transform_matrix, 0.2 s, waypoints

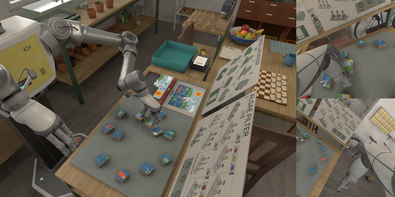R 486 -177 343, 0 0 -100, 100 0 0, 104, tips 9 -10 133, 25 112 135, 7 113 135, -11 113 131. L 616 196 75, 2 -26 -96, -100 -5 0, 21, tips 16 -25 122, 17 -75 123, 7 -49 68, -11 -47 60. Base. Camera 874 -339 835, -32 63 -70, 89 46 1
right matrix: -0.001 1.000 -0.002 0.486 1.000 0.001 0.000 -0.177 0.000 -0.002 -1.000 0.343; gripper: 0.104; thumb: 0.009 -0.010 0.133; index: 0.025 0.112 0.135; middle: 0.007 0.113 0.135; ring: -0.011 0.113 0.131
left matrix: 0.045 -0.999 0.016 0.616 -0.964 -0.048 -0.263 0.196 0.263 -0.004 -0.965 0.075; gripper: 0.021; thumb: 0.016 -0.025 0.122; index: 0.017 -0.075 0.123; middle: 0.007 -0.049 0.068; ring: -0.011 -0.047 0.060
base: 0.000 0.000 0.000

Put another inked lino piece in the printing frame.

right matrix: 0.000 1.000 -0.001 0.486 1.000 0.000 -0.001 -0.178 -0.001 -0.001 -1.000 0.342
left matrix: 0.035 -0.999 0.024 0.595 -0.961 -0.040 -0.274 0.247 0.275 -0.013 -0.961 0.074; gripper: 0.005; thumb: 0.016 -0.037 0.119; index: 0.019 -0.063 0.119; middle: 0.007 -0.048 0.068
